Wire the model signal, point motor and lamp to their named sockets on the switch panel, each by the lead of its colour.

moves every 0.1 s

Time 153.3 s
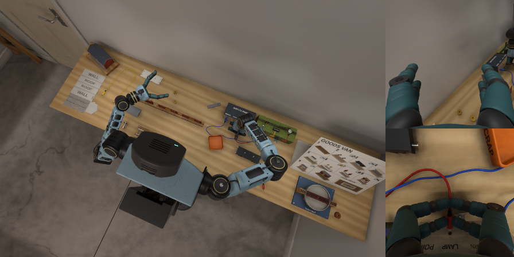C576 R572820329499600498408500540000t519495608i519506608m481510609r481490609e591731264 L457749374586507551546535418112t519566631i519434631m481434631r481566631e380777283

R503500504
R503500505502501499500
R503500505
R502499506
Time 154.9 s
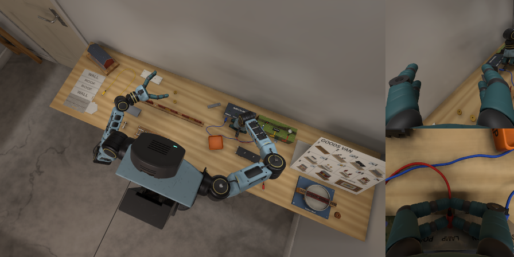C576 R574820334500600501409500541000t519495608i519506608m481511609r481490609e590732266 L457749374586507551546535418112t519566631i519434631m481434631r481566631e380777283

hold
hold
R500499499
R499499497t500508493
R499499496t500504496i500491492m500489491r500510492
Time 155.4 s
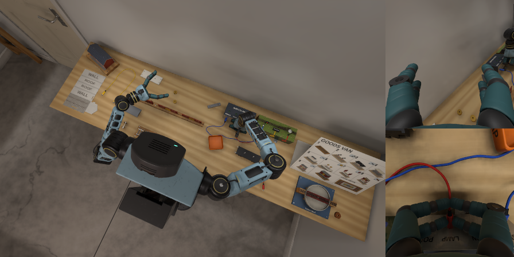C576 R574820333500600501409500541000t519495608i519506608m481511609r481490609e591732266 L457749375586507551546535418112t519566631i519434631m481434631r481566631e380777283

Rt500496499i500501498m500498497r500502497
Rt500491501i500508500m500504500r500495500
Rt500490501i500510501m500505500r500495500
Rt500493502m500504500r500495501
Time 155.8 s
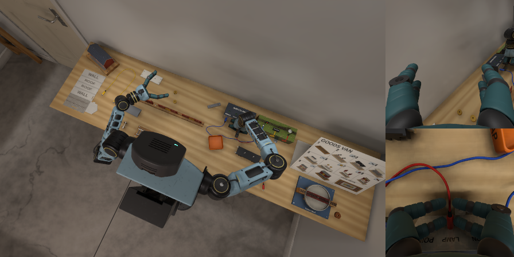C576 R574820333500600501409500541011t519486609i519513608m481515609r481486609e591732265 L457749374586507551546535418112t519566631i519434631m481434631r481566631e380777283

Rm500503500
Rm500501500r500499500
R499499500t500497500i500503500m500503500r500497500
R499495500
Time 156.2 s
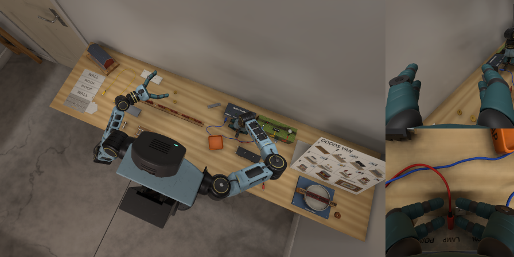C576 R574820333500600501409500541017t519484609i519516609m481517609r481484609e591732265 L457749374586507551546535418112t519566631i519434631m481434631r481566631e381777283

R500491500501502499500m500502500
R500484497503504499500
R500479494505507498500e506488487
R500476489506512497500
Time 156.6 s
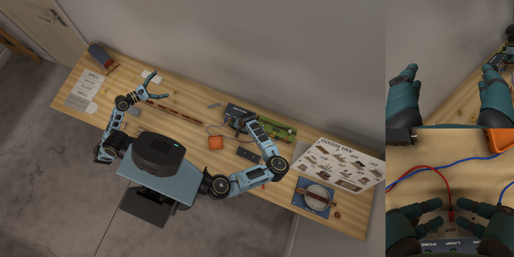C576 R574816332501600503410499545021t519482609i519518609m481518609r481482609e592730263 L457749374586507551546535418112t519566631i519434631m481434631r481566631e380777283

R502475486507517497500
R503476484508520498500
R505478482508522498500
R506482481509522498500
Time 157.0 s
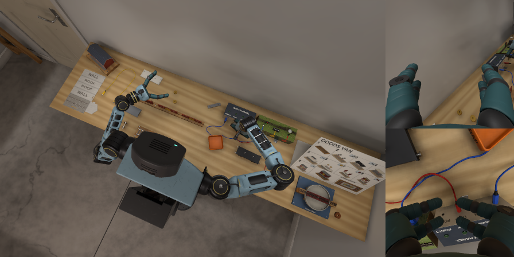C576 R575807327506599512424497565021t519481609i519518609m481518609r481481609e595726254 L457749374586507551546535418112t519566631i519434631m481434631r481566631e380777283

R506486480510522498500
R507491479512522497500
R507496478513521497500
R508499477513521496500
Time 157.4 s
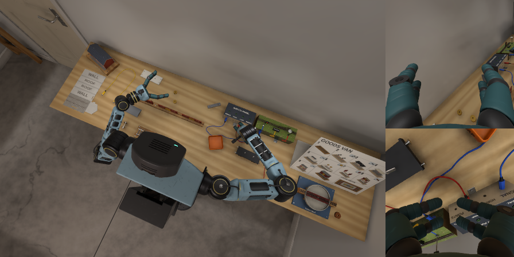C576 R578804321514596523442489580021t519481609i519518609m481518609r481481609e595725242 L457749374586507551546535418112t519566631i519434631m481434631r481566631e380777283

R509500475513521496500
R509500475512521497500
R509500473511522498500
R509500472509523500500
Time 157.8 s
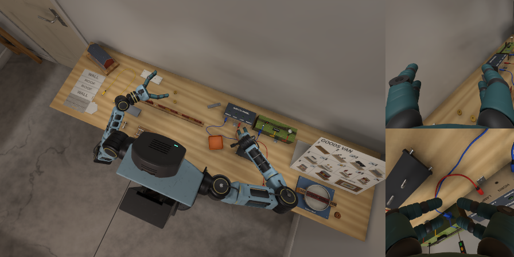C576 R581804313524592532462479590021t519481609i519518609m481518609r481481609e594725231 L457749374586507551546535418112t519566631i519434631m481434631r481566631e380777284

R510500471508524502500
R510499470506524503500
R511499470505524504500
R511499469505524505500
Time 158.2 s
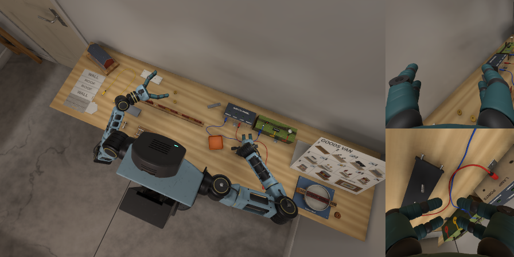C576 R585804304528591531486472595021t519481609i519518609m481518609r481481609e592723221 L457749374586507551546535418112t519566631i519434631m481434631r481566631e380777284

R511499469505525505500
R512499469504525504500
R512498470504525504500
R513498469504524504500
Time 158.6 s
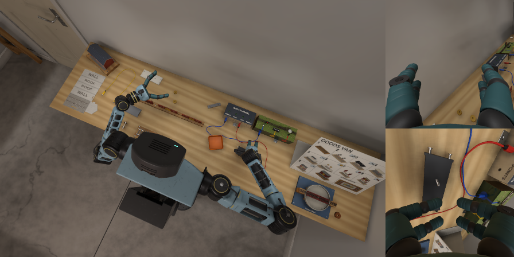C576 R590804293532591527518466592021t519481609i519518609m481518609r481481609e588721212 L457749374586507551546535418112t519566631i519434631m481434631r481566631e380777284

R512499469505524504500e485495474
R513499469505525503500e485496474
R513499469505525503500e484497477
R514498469505525502500e483496477
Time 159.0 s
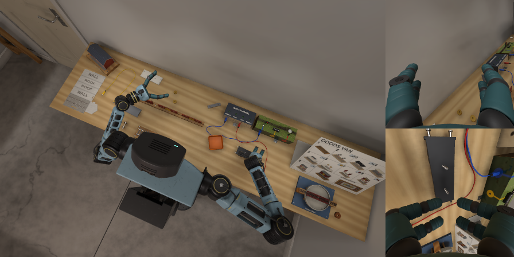C576 R594804283535591523544462581021t519481609i519518609m481518609r481481609e583719204 L457749374586507551546535418112t519566631i519434631m481434631r481566631e380777284

R514499469505525502500
R514499468505525502500
R514498468505525502500
R514498468504524503500
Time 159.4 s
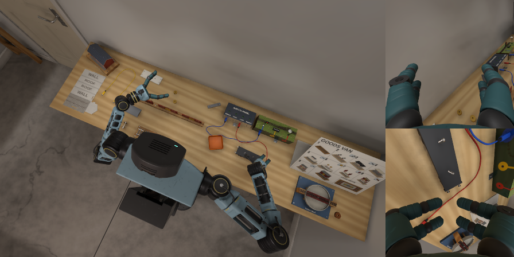C576 R599803274538591518564460566021t519481609i519518609m481518609r481481609e577718196 L457749374586507551546535418112t519566631i519434631m481434631r481566631e380777284

R513498469504524505500
R513499470503523507500e482499483
R513499472503523509500
R512501473502522511500
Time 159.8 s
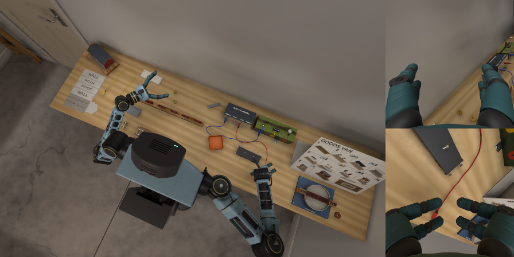C576 R604803263535593511583464542021t519481609i519518609m481518609r481481609e571717191 L457749374586507551546535418112t519566631i519434631m481434631r481566631e381777283

R511503474502521513500
R511507475502521514500
R511510477502521514500
R510514478502521514500
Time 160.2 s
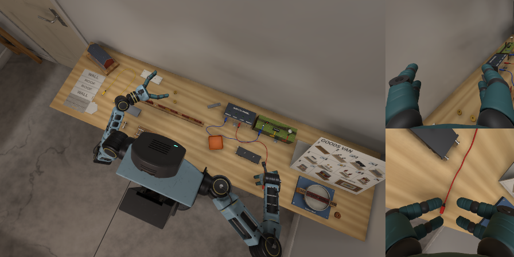C576 R608806255522597506596478519021t519481609i519518609m481518609r481481609e569716189 L457749374586507551546535418112t519566631i519434631m481434631r481566631e381777283

R509517480502521513500e502507501
R508521482501520513500
R506524486501518513500
R504526491500515511500
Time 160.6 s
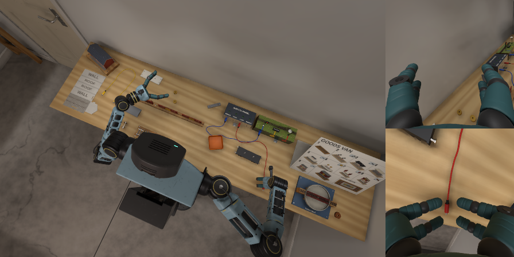C576 R610812249509599505600491499021t519481609i519518609m481518609r481481609e571719190 L457749374586507551546535418112t519566631i519434631m481434631r481566631e380777283

R503526495500511509500
R501522497500506506500
R500517498
R499510499
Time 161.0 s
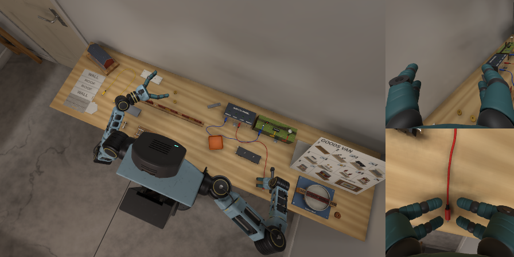C576 R611820248501600504599500490021t519481609i519518609m481518609r481481609e575720194 L458749374586507551546535418112t519566631i519434631m481434631r481566631e380777283

hold
R499501500500500500500
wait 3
R499499500
hold
R499499501
hold
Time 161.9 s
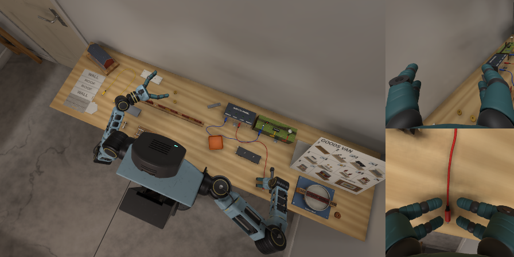C576 R611821248500600504599500490021t519481609i519518609m481518609r481481609e576721195 L457749374586507551546535418112t519566631i519434631m481434631r481566631e380777283

R499499501
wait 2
R498500499
R498502498
R497503498
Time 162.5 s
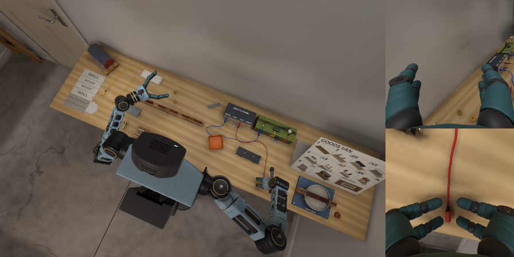C576 R610821248501600504599500490021t519481609i519518609m481518609r481481609e576721195 L457749374586507551546535418112t519566631i519434631m481434631r481566631e380777283

R497504498501501500500
R497504498
R497504497
R497504497
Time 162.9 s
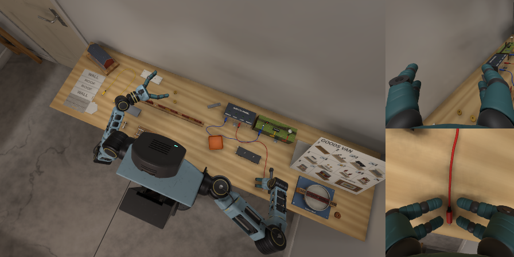C576 R610823247500600505599500489021t519481609i519518609m481518609r481481609e576721195 L457749374586507551546535418112t519566631i519434631m481434631r481566631e380777283

R498505498
R498506499
R499506500
R499506500
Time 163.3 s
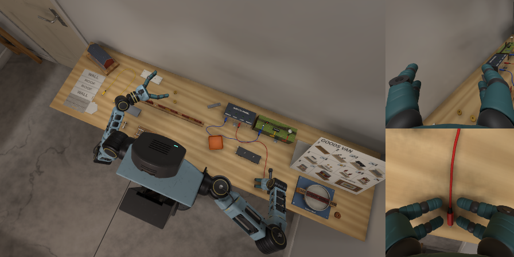C576 R609825247500600505599500489021t519481609i519518609m481518609r481481609e576721195 L457749374586507551546535418112t519566631i519434631m481434631r481566631e380777283

R499505500
R499505500
R499505500
R500505500
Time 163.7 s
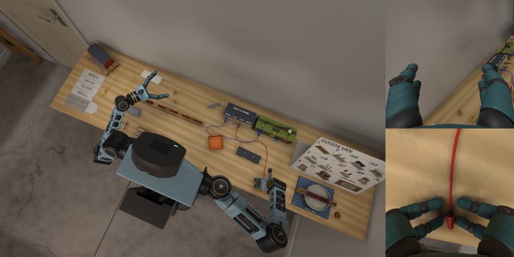C576 R609826247500600505599500489021t519481609i519518609m481518609r481482609e577721196 L457749374586507551546535418112t519566631i519434631m481434631r481566631e380777283

R500507500e502505503
R500499500e500499499
Re499499499
Rm500501502r500499502
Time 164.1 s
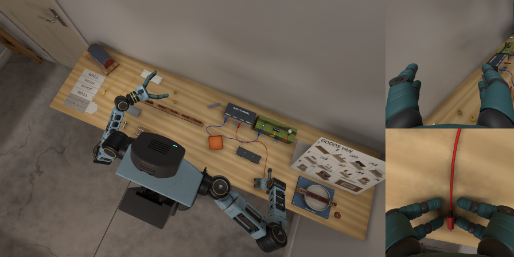C576 R609826247500600505599500489021t519482609i519518609m481518608r481482608e578721196 L457749374586507551546535418112t519566631i519434631m481434631r481566631e381777283

hold
Rm500501502
hold
Rt500505500i500495500m500495500r500505500
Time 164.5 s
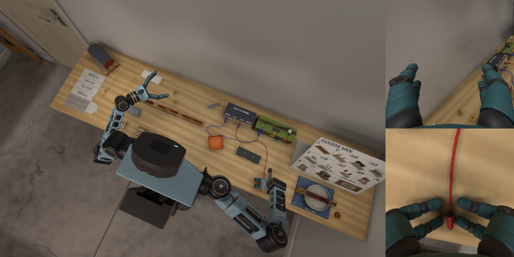C576 R609826247500600505599500489021t519482609i519518609m481518609r481481609e577721196 L457749374586507551546535418112t519566631i519434631m481434631r481566631e380777284

hold
Rt500505500i500495500m500495500r500505500
Rt500505500i500495500m500495500r500505500
Rt500505500i500495500m500495500r500505500
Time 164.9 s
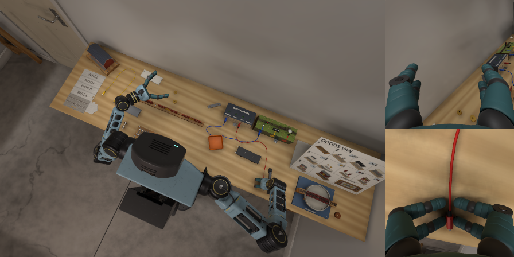C576 R609826247500600505599500489011t519487609i519514609m481514609r481486609e577721196 L457749374586507551546535418112t519566631i519434631m481434631r481566631e380777284

Rt500505500i500495500m500498500r500502500
Rt500505500i500495500m500501500r500499500
Rt500505500i500495500
Rt500505500i500495500
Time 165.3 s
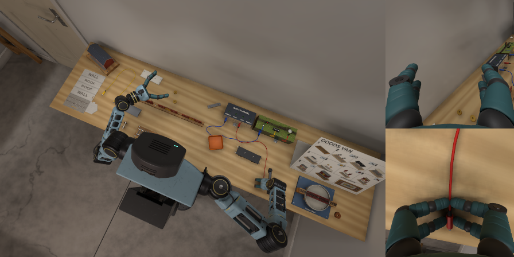C576 R609826247500600505599500489000t519493610i519508609m481513609r481487609e577721196 L457749374586507551546535418112t519566631i519434631m481434631r481566631e380777284

Rt500506500i500495500
Rt500502498i500498498m500499499r500501499
Rt500506494i500491493m500492495r500508495
Rt500509490i500485487m500486490r500514490
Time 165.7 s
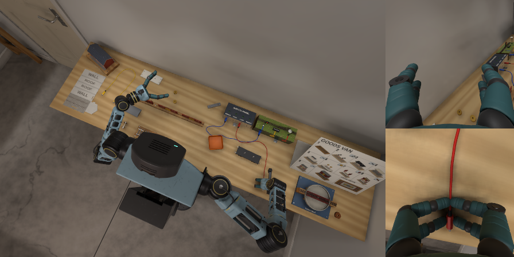C576 R609826247500600505599500489000t519494611i519508611m481513609r481487609e577721196 L457749374586507551546535418112t519566631i519434631m481434631r481566631e380777284

Rt500511490i500483485m500484488r500516488
Ri500484486
Rt500510492i500485487m500486489r500514489
hold
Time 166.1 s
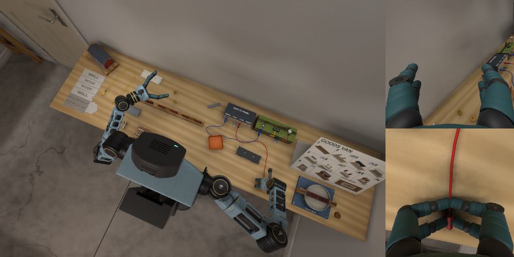C576 R609826247500600505599500489000t519495609i519506609m481510608r481490608e577721196 L457749374586507551546535418112t519566631i519434631m481434631r481566631e380777284

hold
R499495500
R499490499
R499481499499499498500
R499474500499497497500
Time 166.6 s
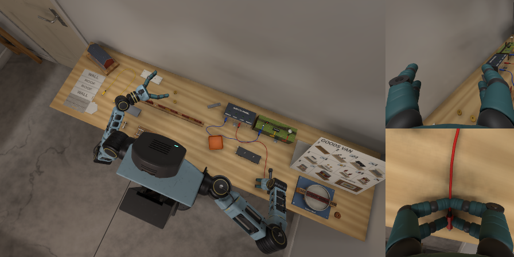C576 R609824247501600505599500489000t519495608i519506609m481510608r481490608e576720195 L458749374586507551546535418112t519566631i519434631m481434631r481566631e380777284

R499469501499494494500
R499468502499490492500
R500472505499485491500
R501476508498481491500e490495491
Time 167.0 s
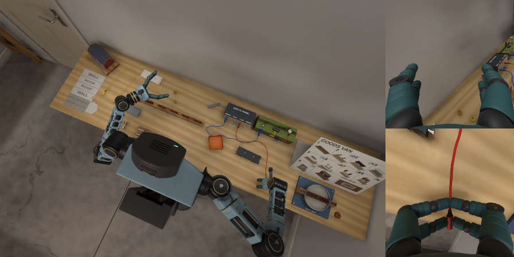C576 R609815247507600504600493497000t519495608i519506609m481510608r481490608e571717191 L457749374586507551546535418112t519566631i519434631m481434631r481566631e380777284

R502481510498479492500
R503483512498478493500
R504485513497477494500
R504485514497477494500
